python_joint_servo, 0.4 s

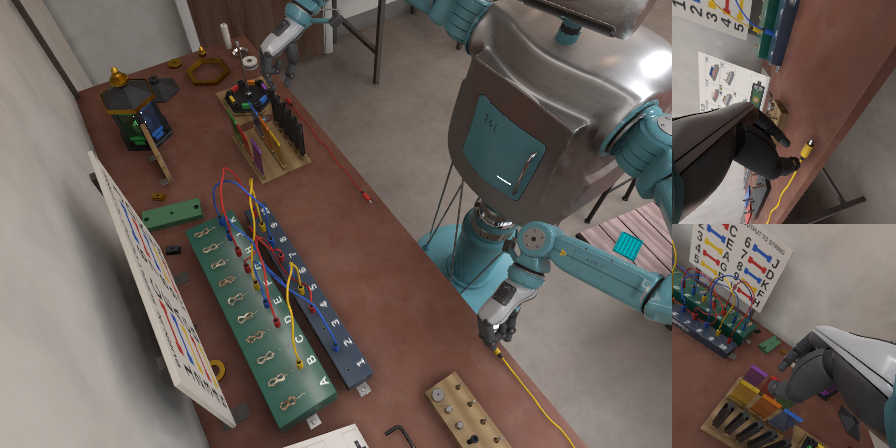R joints 123 86 -101 116 80 -58 36, 499 -382 246, 16 16 -97, 99 -1 16, 9, tips 15 30 124, 15 65 125, 6 43 74. L joints 101 62 -125 141 22 -93 79, 397 325 45, 4 50 -86, -100 3 -2, 10, tips 15 -29 124, 16 -64 125, 6 -44 75. Torso joints 288. Base. Camera 813 401 890, -28 -48 -83, -85 52 -2
right.servo_j([2.155, 1.500, -1.760, 2.017, 1.404, -1.017, 0.632])
right.gripper.move(0.009)
right.move_thumb(0.015, 0.030, 0.124)
right.move_index(0.015, 0.065, 0.125)
right.move_middle(0.006, 0.043, 0.074)
left.servo_j([1.764, 1.076, -2.187, 2.470, 0.390, -1.628, 1.380])
left.gripper.move(0.010)
left.move_thumb(0.015, -0.029, 0.124)
left.move_index(0.016, -0.064, 0.125)
left.move_middle(0.006, -0.044, 0.075)
torso.move(0.288)
base.move(0.000, 0.000, 0.000)

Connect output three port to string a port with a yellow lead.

right.move_index(0.015, 0.064, 0.125)
left.servo_j([1.722, 1.063, -2.197, 2.450, 0.345, -1.625, 1.415])
left.gripper.move(0.011)
left.move_index(0.015, -0.064, 0.125)
left.move_middle(0.006, -0.044, 0.074)
